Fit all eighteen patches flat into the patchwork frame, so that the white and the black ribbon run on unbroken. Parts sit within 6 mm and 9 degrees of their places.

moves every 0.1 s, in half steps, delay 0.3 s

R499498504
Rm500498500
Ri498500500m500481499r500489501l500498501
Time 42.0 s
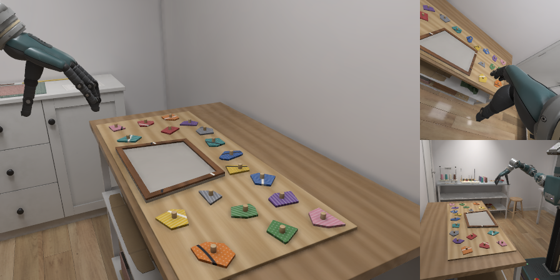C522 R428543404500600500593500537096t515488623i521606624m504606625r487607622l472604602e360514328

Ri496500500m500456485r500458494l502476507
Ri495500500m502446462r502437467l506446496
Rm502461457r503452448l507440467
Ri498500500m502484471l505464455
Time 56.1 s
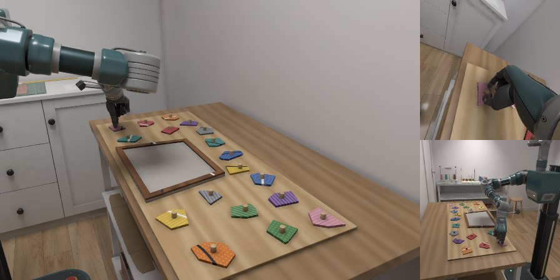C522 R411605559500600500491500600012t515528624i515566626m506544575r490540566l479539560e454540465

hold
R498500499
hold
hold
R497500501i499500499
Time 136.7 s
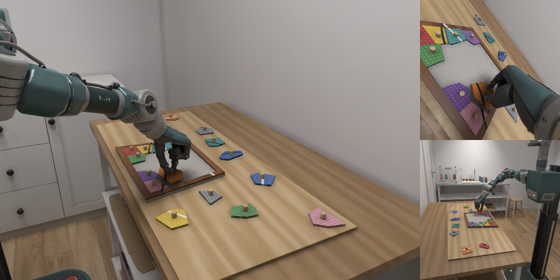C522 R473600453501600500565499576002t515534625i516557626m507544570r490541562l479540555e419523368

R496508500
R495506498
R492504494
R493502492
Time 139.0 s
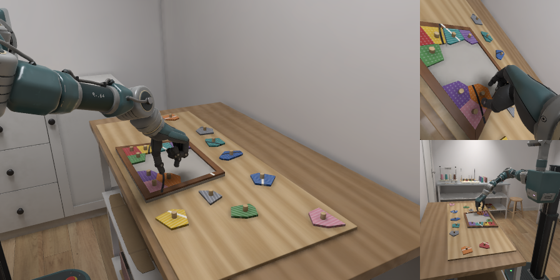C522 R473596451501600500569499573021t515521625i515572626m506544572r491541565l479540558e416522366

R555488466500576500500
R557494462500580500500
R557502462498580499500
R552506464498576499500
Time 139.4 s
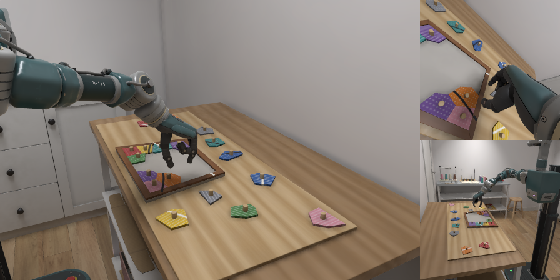C522 R481591444500600500592500539022t515521625i515573625m506543574r491541566l478539559e416521366

R545514470498566499500
R538520474500556500500
R527528479500544500500e532508526
R518530484498532499500
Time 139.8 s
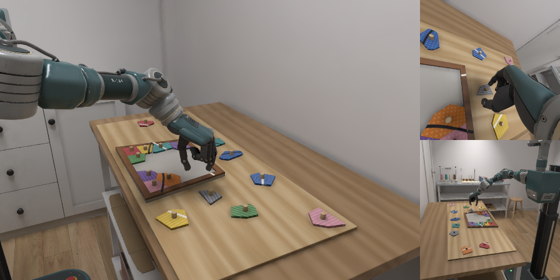C522 R492592437500600500599500486022t515521625i515573625m506543574r491541566l478539559e424524371

R510526492499516497500
R502520496498506499500
R497510501
R497502501500500500500
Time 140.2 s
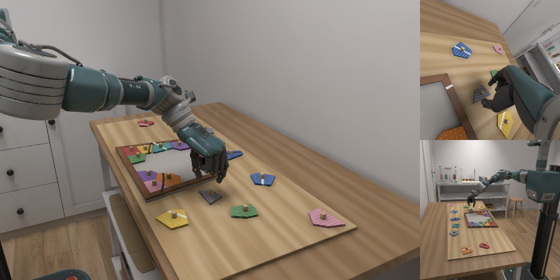C522 R499598433500600500591500459022t515521625i515573625m506543574r491541566l478539559e431526377

hold
R497498501
hold
hold
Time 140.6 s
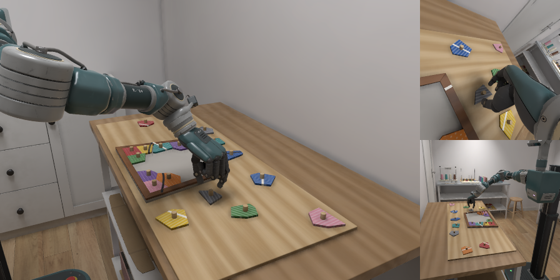C522 R499600432500600500591500458022t515521625i515573625m506543574r491541566l478539559e431527377

hold
R498506499t500504500i500498500
R498514499501500498500t500506500i500496500
R498520499t500506500i500496500
R498520499t500505500i500496500
R498518499t500505500i500496500
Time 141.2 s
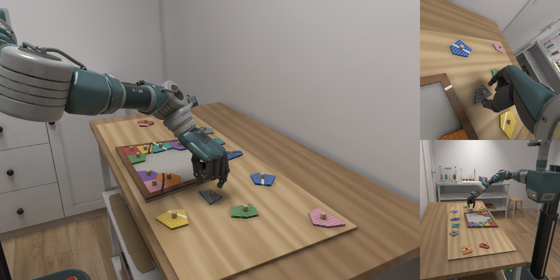C522 R499600432500600500591500458020t515523625i515572625m506543574r491541566l478539559e431527377

R497512501t500505500i500496500
Rt500505500i500496500
Rt500505500i500495500
Rt500505500i500495500
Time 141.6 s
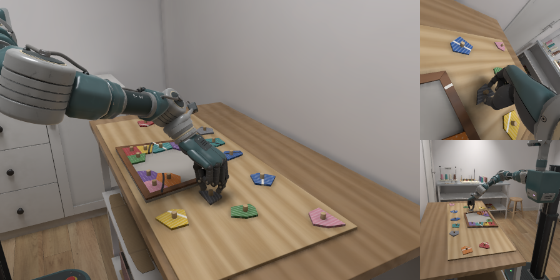C522 R499604432500600500591500458010t515530625i515567625m506543574r491541566l478539559e432528378

Rt500505500i500495500
Rt500505500i501495500
Rt500503499i500498499
R497500501t500504498i500496498m500500498r499500499l501500499
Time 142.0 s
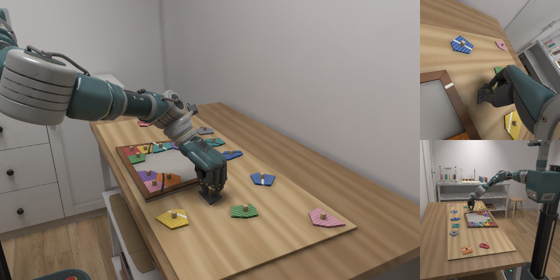C522 R499605432500600500591500458002t515536625i515561626m506543574r491541566l478539559e432528378

Rm500500497r499500497l501500498
R497492501m500500497r500500497l500500498
R497482501m500500497l500500498
R497466503500494500500
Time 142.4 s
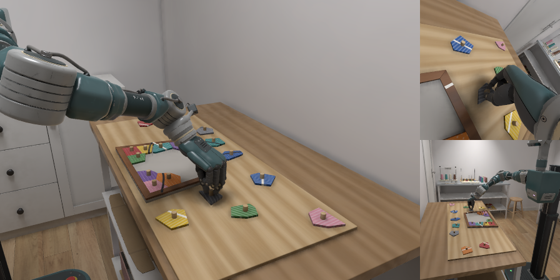C522 R499605432500600500591500458000t515537625i515561625m506544574r490541565l479539559e432528378

R494454508500486500500
R490448517501470498500
R484452526500452500500
R480464530500436500500
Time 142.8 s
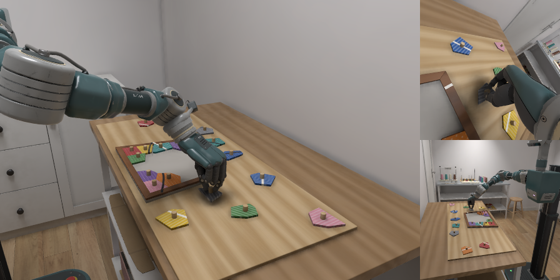C522 R499601433500600500592500461000t515537624i516560625m506544570r490540563l479539556e430527376

R477472536500426500500
R474484539500420500500
R473490540502416501500
R474498539501414503500
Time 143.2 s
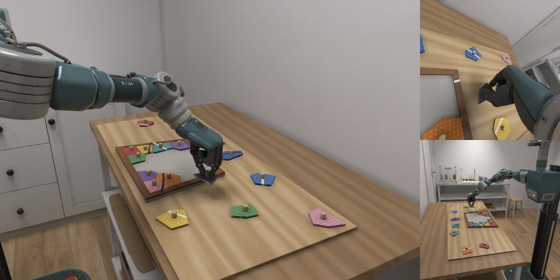C522 R496593437500600500599500488000t515537624i516560625m506544570r490540563l479539556e426524373

R475500539500414500500
R475504539500416500500
R476508538500420500500
R478514534500428500500
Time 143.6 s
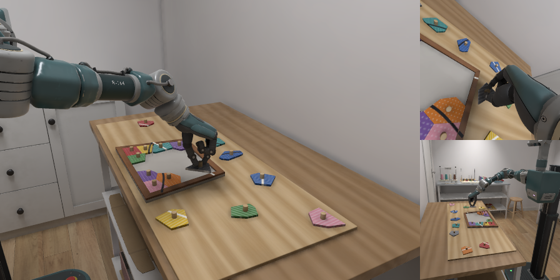C522 R491591445500600500586501550000t515537624i516560625m506544570r490540563l479539556e421523369

R480520530502438501500
R483526523502450501500e525508518
R485532518500462500500e523504517
R491528511501478498500
